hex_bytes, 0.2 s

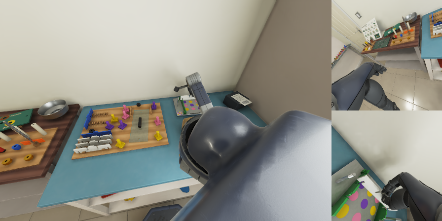R 192 509 688, 36 93 11, -12 -7 99, 0, tips 15 40 125, 23 55 126, 6 55 125, -10 43 56, -22 42 51. L -497 319 -193, 0 100 0, 79 0 -62, 96, tips 15 12 123, 21 -106 124, 4 -106 125, -13 -107 122, -28 -104 102. Base. Head -52 44. Camera 602, 0 70 72, 100 0 0

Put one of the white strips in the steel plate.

8157F983A7F47FB80FFFF800800800800800800800800800800800800800800800800800800800800800000800800800800800800800800800800800800800800800800800800800800
